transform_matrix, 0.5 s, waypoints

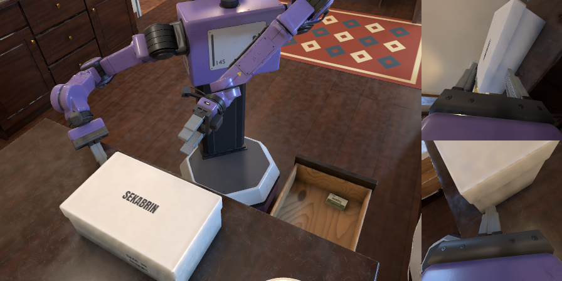R 432 -482 214, 71 27 -66, 36 -93 0, 0. L 486 -259 282, 66 -72 -20, -27 2 -96, 62. Camera 1093 -324 873, -70 15 -70, 26 96 -5
right matrix: 0.612 0.359 0.705 0.432 0.237 -0.933 0.269 -0.482 0.755 0.003 -0.656 0.214; gripper: 0.000
left matrix: -0.697 -0.268 0.665 0.486 -0.693 0.017 -0.721 -0.259 0.182 -0.963 -0.197 0.282; gripper: 0.062

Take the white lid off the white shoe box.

right matrix: 0.611 0.359 0.705 0.433 0.238 -0.933 0.269 -0.481 0.755 0.003 -0.656 0.215
left matrix: -0.707 -0.201 0.678 0.485 -0.696 0.031 -0.717 -0.284 0.123 -0.979 -0.162 0.279
